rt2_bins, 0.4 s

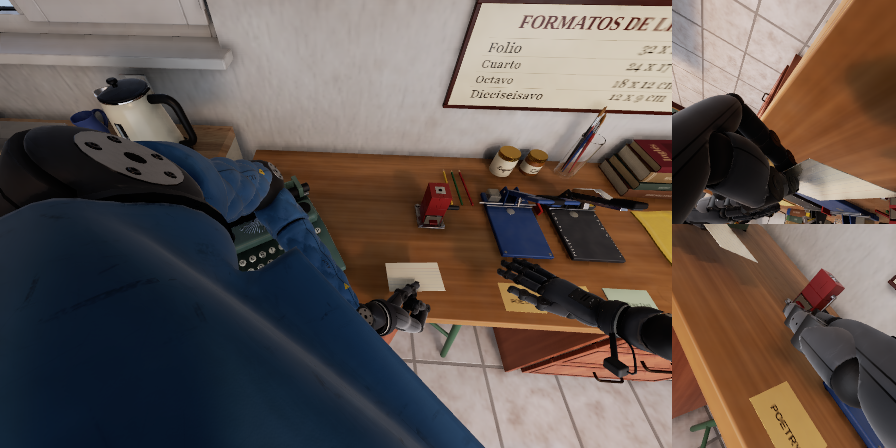R 563 -64 856, 4 19 -98, 18 96 19, 28, tips 58 103 74, 33 142 97, 6 153 102, -22 144 97. L 385 131 884, 97 20 -13, -3 65 76, 0, tips 16 -39 123, 24 -49 124, 6 -44 64, -13 -42 56. Camera 79 56 1476, 40 45 -80, 75 -66 0

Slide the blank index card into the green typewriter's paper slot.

0 128 128 128 128 128 128 181 128 128 128 128 128 128 128 128 128 128 128 128 147 185 173 82 154 138 254 128 128 128 128 128 128 128 128 128 128 128 128
